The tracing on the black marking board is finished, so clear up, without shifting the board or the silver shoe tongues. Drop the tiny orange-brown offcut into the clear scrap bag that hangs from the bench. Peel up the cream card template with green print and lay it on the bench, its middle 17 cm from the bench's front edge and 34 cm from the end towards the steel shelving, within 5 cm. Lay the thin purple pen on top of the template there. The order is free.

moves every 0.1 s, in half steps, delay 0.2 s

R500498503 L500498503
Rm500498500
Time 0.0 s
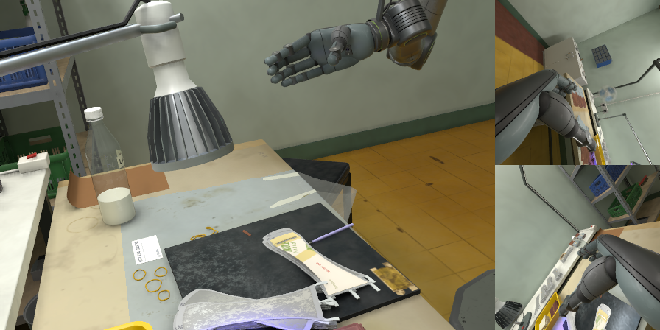C523 R516546478440517422422509562114t518487647i525624648m505625649r485625645l467623622e597564577 L686575323401483500504477597114t518513647i525376648m505376649r485375645l467377622e768563427

Ri497500500m500477498r500488501l500497501
Ri495500500m500448482r500451492l502474508
Ri494500499m502437454r502430465l507437495
Rm503455450r503442437l509429462
Ri498502499m502482465r503473449l506455446
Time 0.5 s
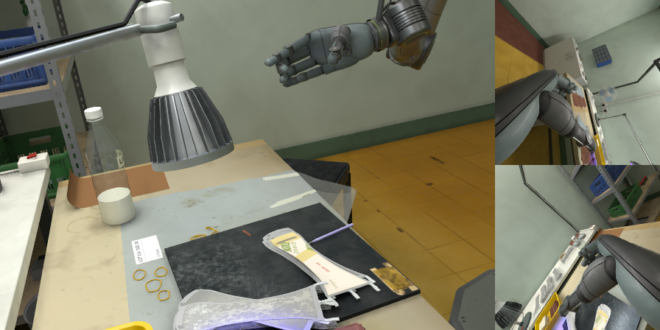C523 R516546478440517422422509562098t518487647i521623648m504583638r485589642l468605629e597564577 L686575323401483500504477597114t518513647i525376648m505376649r485375645l467377622e768563427

Rr501495475l501488458
Rm500499492l500501484
Ri499500500r500501495l500502493
R498506499504502498500t500503501i500496500
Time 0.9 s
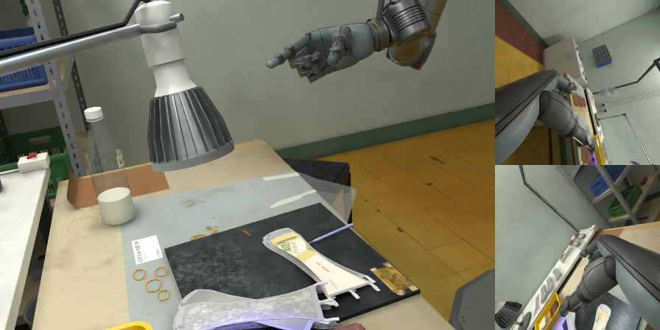C523 R516546478440518422422509562082t518487647i518621649m507552593r488547583l474545575e597564577 L686575323401483500504477597114t518513647i525376648m505376649r485375645l467377622e768563427

R492514494512504494500t500507501i500493500
R483526489520506490500t500510501i500491500
R477536484528508487500t500511500i500490500
R472546481535510482500t500510500i500490500
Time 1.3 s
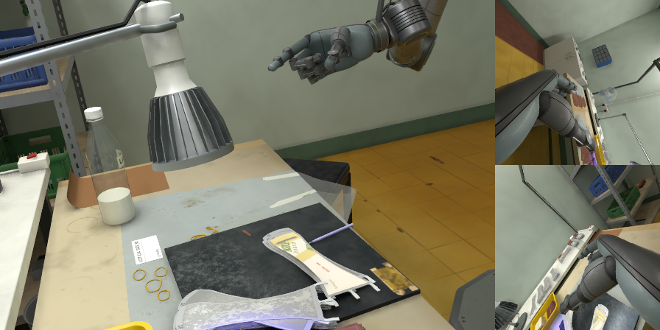C523 R515548478439522424423508564073t518492648i518614649m507552589r488548579l474547571e596565576 L686575323401483500504477597114t518513647i525376648m505376649r485375645l467377622e768563427

R470548479536512480500t500510500i500490498
R469550478539512480500t500510500i500490492
R469552478539512480500t500510495i500490486
R469552478539512480500t500511488i501491483 L502498501
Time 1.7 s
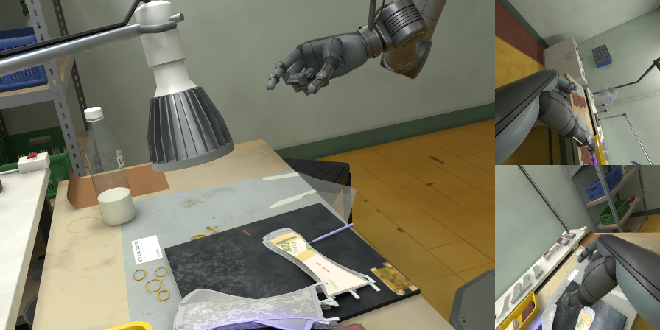C523 R510557474438543434428502569053t518506648i518601648m507552589r488548579l474547571e590567566 L686575323401483500504477597114t518513647i525376648m505376649r485375645l467377622e768563427

R470552476539514480500t500510484i501491489
R470552476539514480500t501507486i502491495
R470552476540512478500t501507491i501490499
R467554477537512476500t501508496i501495500
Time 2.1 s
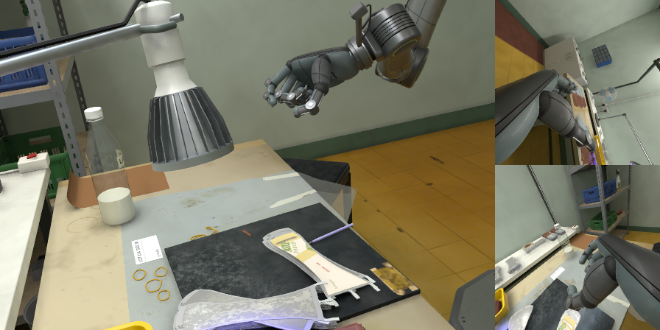C523 R505568471440564451433494574032t519520634i519587630m507552589r488548579l474547571e584569553 L686575323401483500504477597114t518513647i525376648m505376649r485375645l467377622e768563427

R465558477532512472500t501510498i501495500
R462564477528510468500
R460570476524510463500t500502500i500497500
R457572477521510460500t500501500
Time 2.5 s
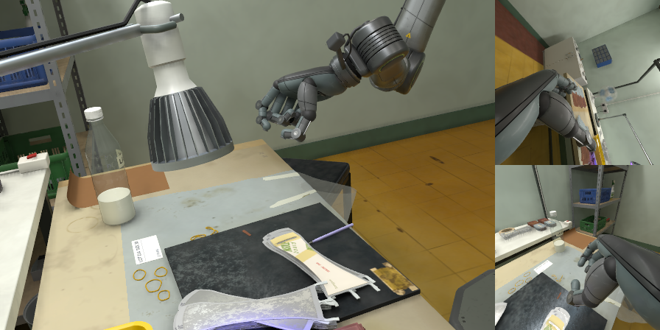C523 R499579467448581471437487577017t520530628i521579630m507552589r488548579l474547571e577568538 L686575323401483500504477597114t518513647i525376648m505376649r485375645l467377622e768563427

R456572475519510459500t500501500
R456572475519510459500t500499500
R456572475521510460500t500502499i500496498m500500498r500500499l501500499
R460570476520510462500t500501500i500499500m500500499r500500499l501500500
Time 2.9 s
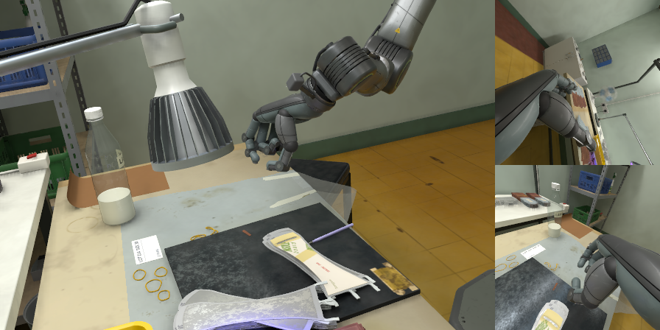C523 R492593463468593485439492579014t520533628i521577630m507552589r488548579l474547571e566563527 L686575323401483500504477597114t518513647i525376648m505376649r485375645l467377622e768563427

R463566479517510465500i500499500
R468556482514508470500t501501500i500501500m500500501r500500501
R476544489510506477500i500501500
R485528493507504485500t500501500
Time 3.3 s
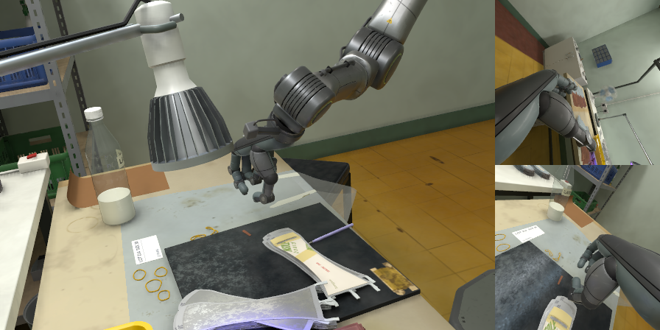C523 R485607459492600499443496582012t520534628i521576630m507551588r488548578l475547571e555553509 L686575323401483500504477597114t518513647i525376648m505376649r485375645l467377622e768563427

hold
hold
R502498501500500500500
hold
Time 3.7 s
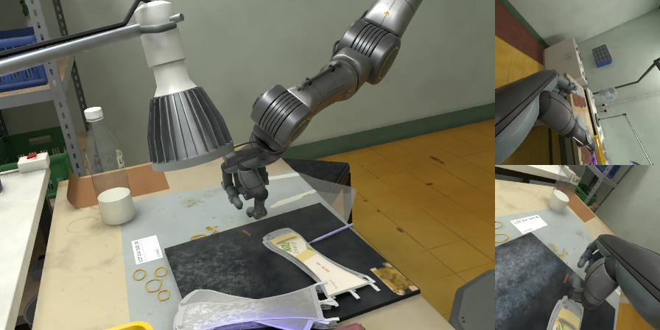C523 R483611458499600502445498583012t520535628i521577630m507551588r488548579l475547571e552550503 L686575323401483500504477597114t518513647i525376648m505376649r485375645l467377622e768563427

hold
R500520497
R498542496
R498552496
R500544497
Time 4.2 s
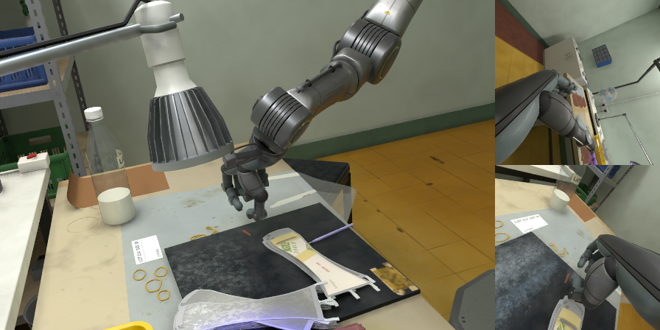C523 R483613458499600502445498583012t520535628i521577630m507551588r488548579l475547571e552550502 L686575323401483500504477597114t518513647i525376648m505376649r485375645l467377622e768563427

R500532500
R502524501
hold
R502506501
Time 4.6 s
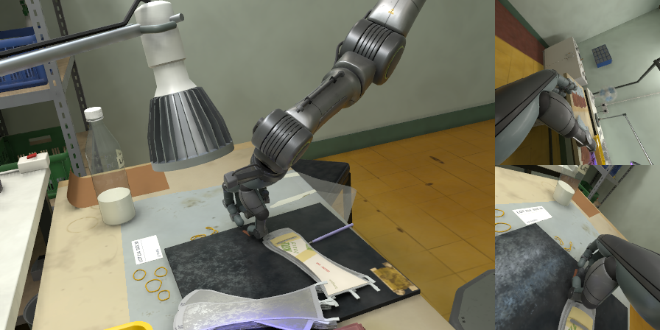C523 R483622457499600502445498583012t520535628i521577630m507551588r488548579l475547571e553549498 L686575323401483500504477597114t518513647i525376648m505376649r485375645l467377622e768563427

hold
hold
hold
Rt501501500i500498500
Rt500504500i500495500
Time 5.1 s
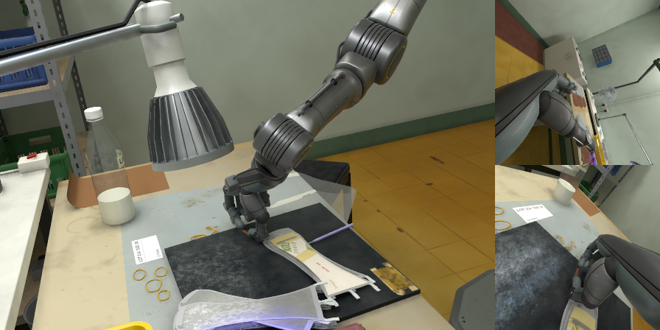C523 R483622457498600502445497583012t520535628i521577629m507551588r488548579l475547571e554549498 L686575323401483500504477597114t518513647i525376648m505376649r485375645l467377622e768563427

hold
Ri500495500
Ri500495500
Rt500502500
Ri500495500
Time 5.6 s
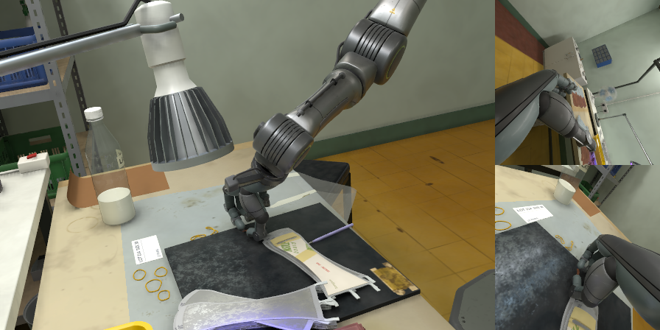C523 R483622457498600502445497583006t520538628i521573629m507551588r488548579l475547571e554549498 L686575323401483500504477597114t518513647i525376648m505376649r485375645l467377622e768563427

Rt500503500i500495500
Rt500504500
Ri500495500
Rt500504500
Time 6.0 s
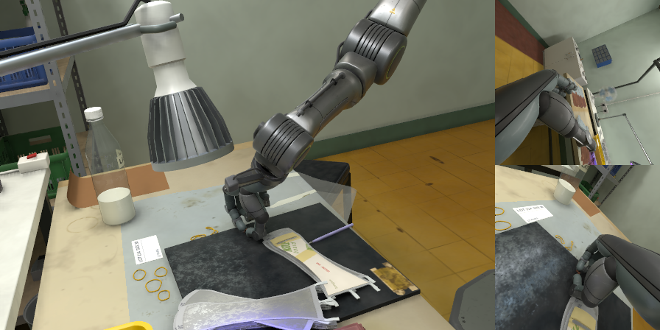C523 R483622457498600502445497583000t520541628i522568629m507551588r488548579l475547571e554549498 L686575323401483500504477597114t518513647i525376648m505376649r485375645l467377622e768563427

Rt500504500i500495500
Rt500504500i500495500
Rt500504500
Rt500504500i500496500
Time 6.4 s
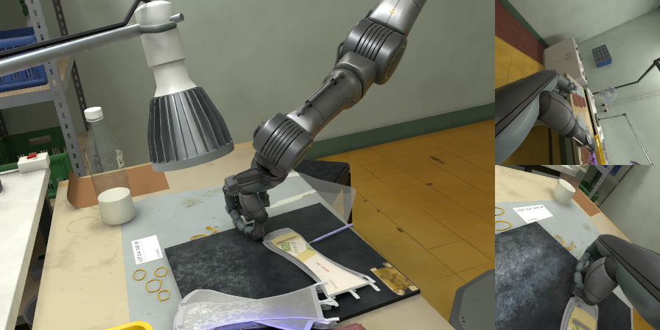C523 R483622457498600502445497583000t520545628i522564630m507551588r488548579l475547571e554549498 L686575323401483500504477597114t518513647i525376648m505376649r485375645l467377622e768563427

R503502502t501505500i501495499
Rt500501499i500499499
Rt501504497i501496497m500501499r500500498l500500499
Rt501507496i501493496m500500497r500500496l500500497
Rt501509496i501491496m500500496
R503500502m500500496r500500496l501501497
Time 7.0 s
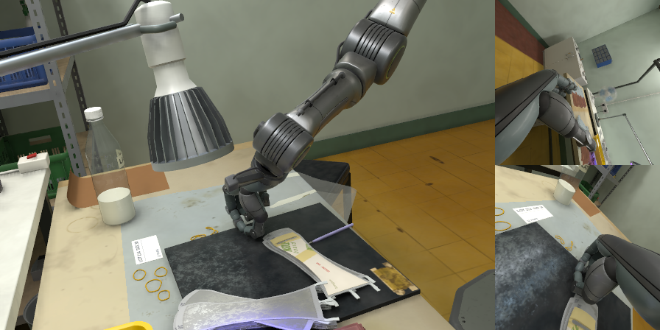C523 R483622457498600502445497583000t520547628i522564630m507551588r488548579l475547571e554549498 L686575323401483500504477597114t518513647i525376648m505376649r485375645l467377622e768563427

R503492502i502492496m500500496r500500496l501501497
R503484502m500500496l501501497
R502472501m500500496r500501497l500500497
R500464503m500500496r500501497l500500497
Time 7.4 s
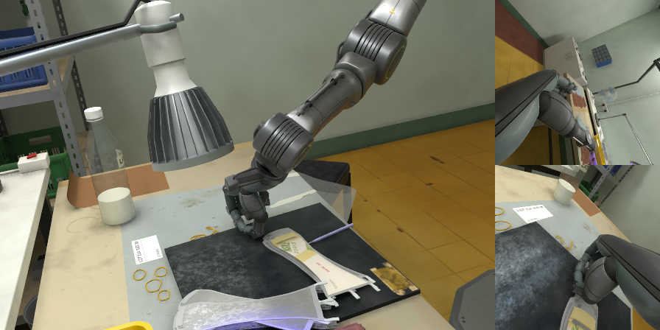C523 R483622457498600502445497583000t520547628i522563630m508552583r488547574l475548566e554549498 L686575323401483500504477597114t518513647i525376648m505376649r485375645l467377622e768563427

R502464501m500500496r500501497
R500468503r500501497l500501497
R500478500m500501498
Rr499501498
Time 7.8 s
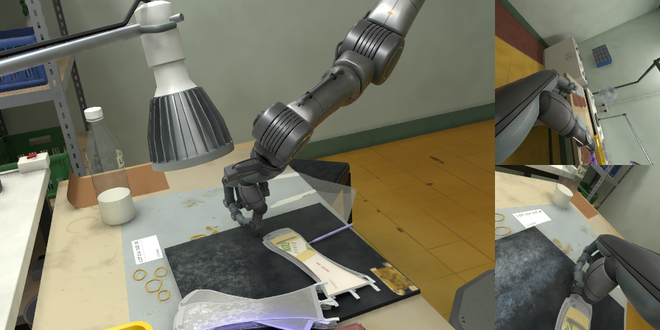C523 R483617457498600502445497583000t521548628i524563630m508552577r489548570l475548563e553550500 L686575323401483500504477597114t518513647i525376648m505376649r485375645l467377622e768563427

R502496501m500502499r499502499l500501499
Rm500501499
Rr500502499
hold
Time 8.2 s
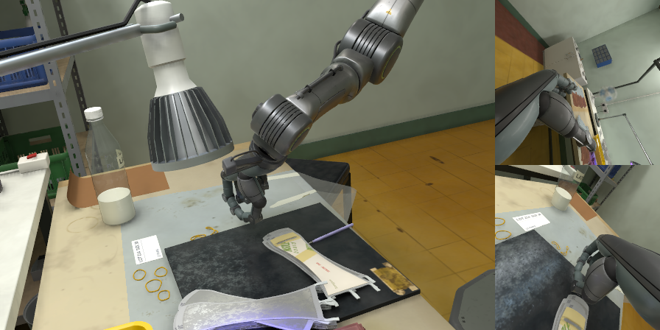C523 R483615457499600502445497583000t521548628i524563630m508554575r488551567l474550560e553549501 L686575323401483500504477597114t518513647i525376648m505376649r485375645l467377622e768563427

hold
hold
R500496503
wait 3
R513494516502494504500
R526490531504484508500
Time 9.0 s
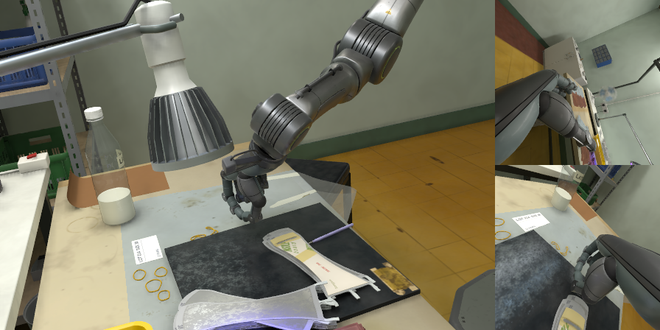C523 R483614458499600502445497583000t521548628i524563630m508554575r488551566l474550560e552549501 L686575323401483500504477597114t518513647i525376648m505376649r485375645l467377622e768563427

R543488552509474512500
R552482566509468515500
R559480574509462517500
R562480580511460519500
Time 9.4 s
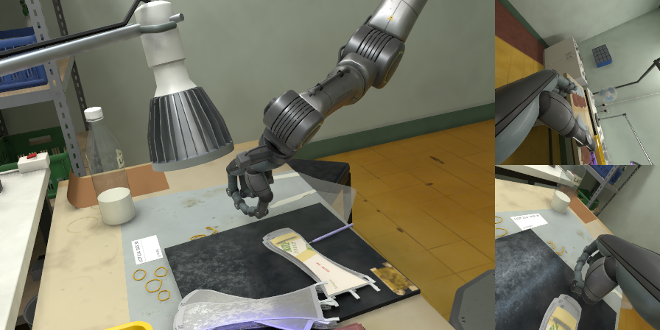C523 R486613462495600504439493579000t521548628i524563630m508554575r488551566l474550560e556555509 L686575323401483500504477597114t518513647i525376648m505376649r485375645l467377622e768563427

R565484582511460519500
R565486582511460519500
R565488582511458519500
R565492582512458520500
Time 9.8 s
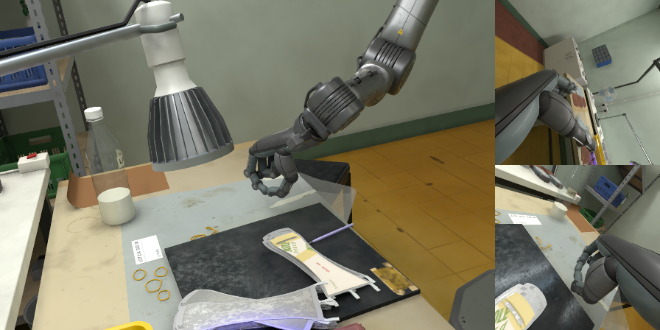C523 R496610475483598507423482562000t520548628i524563630m508554575r488551566l474550560e569565529 L686575323401483500504477597114t518513647i525376648m505376649r485375645l467377622e768563427

R564496584512458520500
R564502584511458519500
R564506584511458519500
R564510584511458519500
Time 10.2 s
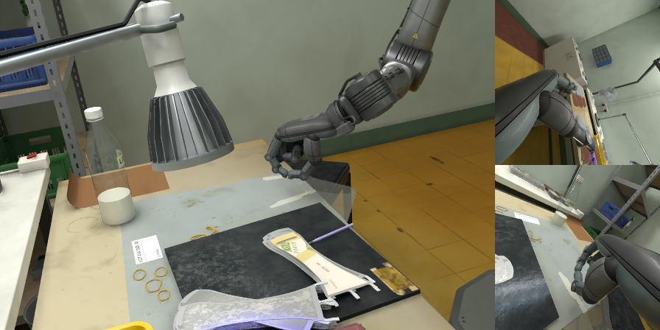C523 R507608489470595508413469539000t520548628i524563630m508554575r488551566l474550560e587570551 L686575323401483500504477597114t518513647i525376648m505376649r485375645l467377622e768563427

R564514584510458520500
R564516584510458520500
R559524580510458520500
R554532573511460519500
